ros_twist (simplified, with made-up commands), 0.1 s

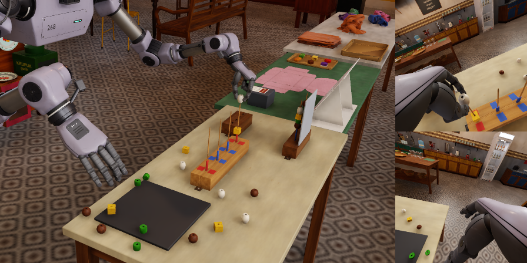R 550 -401 333, 4 37 -93, 97 -23 -6, 96, tips 15 -12 123, 26 105 124, 5 106 125, -16 106 122, -40 102 103. L 564 417 243, -1 -26 -97, -100 -5 2, 10, tips 15 -29 124, 22 -63 126, 5 -45 63, -12 -42 56, -28 -39 51. Base. Camera 1137 -1116 857, -40 81 -43, 88 46 6

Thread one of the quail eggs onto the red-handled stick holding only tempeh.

right_twist: {linear: {x: 0.000, y: 0.000, z: 0.000}, angular: {x: 0.00, y: 0.00, z: 0.00}}
right_gripper: {position: 0.096}
right_thumb: {thumb_x: 0.000, thumb_y: 0.000, thumb_z: 0.000}
right_index: {index_x: 0.000, index_y: 0.000, index_z: 0.000}
right_middle: {middle_x: 0.000, middle_y: 0.000, middle_z: 0.000}
right_ring: {ring_x: 0.000, ring_y: 0.000, ring_z: 0.000}
right_little: {little_x: 0.000, little_y: 0.000, little_z: 0.000}
left_twist: {linear: {x: 0.000, y: 0.002, z: -0.075}, angular: {x: 0.00, y: 0.00, z: 0.00}}
left_gripper: {position: 0.000}
left_thumb: {thumb_x: 0.000, thumb_y: 0.000, thumb_z: 0.000}
left_index: {index_x: 0.000, index_y: 0.000, index_z: 0.000}
left_middle: {middle_x: 0.000, middle_y: 0.000, middle_z: 0.000}
left_ring: {ring_x: 0.000, ring_y: 0.000, ring_z: 0.000}
left_little: {little_x: 0.000, little_y: 0.000, little_z: 0.000}
cmd_vel: {linear: {x: 0.000, y: 0.000}, angular: {z: 0.00}}
